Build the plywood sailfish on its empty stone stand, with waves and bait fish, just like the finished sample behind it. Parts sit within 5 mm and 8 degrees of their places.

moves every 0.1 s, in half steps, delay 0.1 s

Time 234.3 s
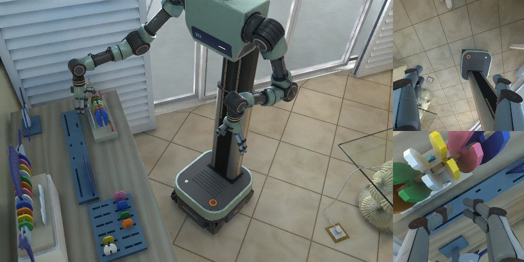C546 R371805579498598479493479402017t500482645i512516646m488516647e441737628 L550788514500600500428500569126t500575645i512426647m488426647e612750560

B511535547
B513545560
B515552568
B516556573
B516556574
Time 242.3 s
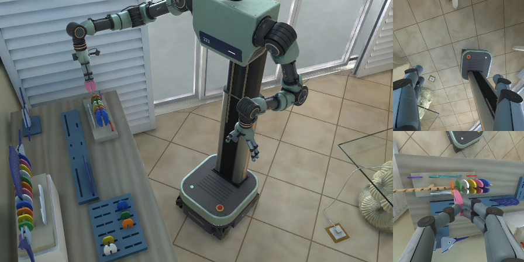C546 R379769607508598480538478410000t500496644i512513647m488513647e441716662 L558788507500600500428500569126t500575645i512426647m488426647e619750553

hold
hold
hold
hold
hold
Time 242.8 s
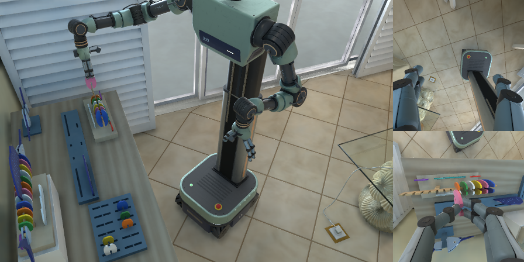C546 R379768607508598481537479410000t500496644i512513647m488513647e441716662 L558789506500600500428500570126t500575645i512426647m488426647e618750553

hold
hold
hold
R506532496
R508566498502498500500
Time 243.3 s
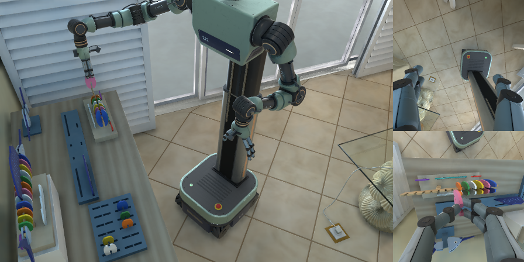C546 R379769608508598480537479410000t500496644i512513647m488513647e441717662 L557788507500600500428500570126t500575645i512426647m488426647e618750553

R508572502
R502548502
R502526502
hold
hold
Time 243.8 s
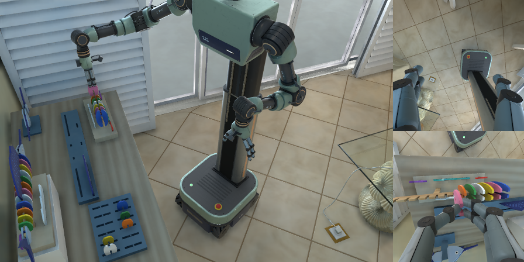C546 R379782608509598481538479410000t500496644i512513647m488513647e444723658 L557788507500600500428500570126t500575645i512426647m488426647e618750554

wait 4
R504496500
hold
hold
hold
R502512500498498500500
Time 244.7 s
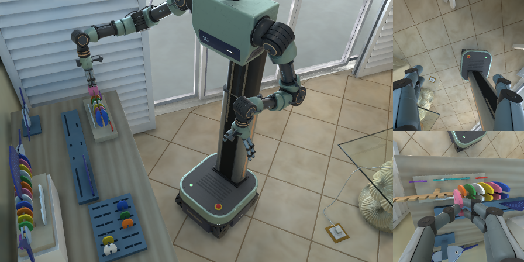C546 R379782608508598481538479410000t500496644i512513647m488513647e444723658 L557788507500600500428500570126t500575645i512426647m488426647e618750554

R502530500
R504546500
R504550500
R502548500
R502542500
